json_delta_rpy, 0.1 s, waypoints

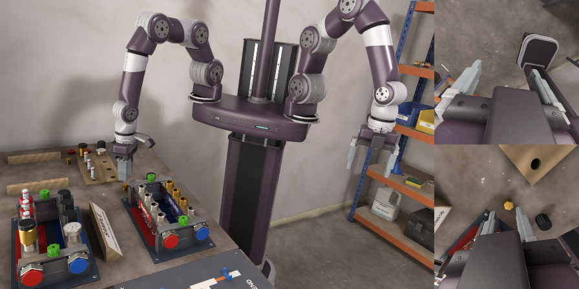R 380 -324 66, 1 0 -100, -97 -25 -1, 37. L 242 416 226, 0 0 -100, 0 -100 0, 94. Base. Camera 1235 276 600, -88 -30 -36, -35 93 10

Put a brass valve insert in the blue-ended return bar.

{"right": {"position": {"x": -3.1, "y": -4.5, "z": -27.3}, "rotation": {"roll": -0.1, "pitch": 0.7, "yaw": 4.2}}, "left": {"position": {"x": 0.0, "y": 0.5, "z": -0.2}, "rotation": {"roll": 0.1, "pitch": 0.1, "yaw": 0.0}}, "base": {"forward": -0.2, "left": 0.6, "turn_left": 0.0}}
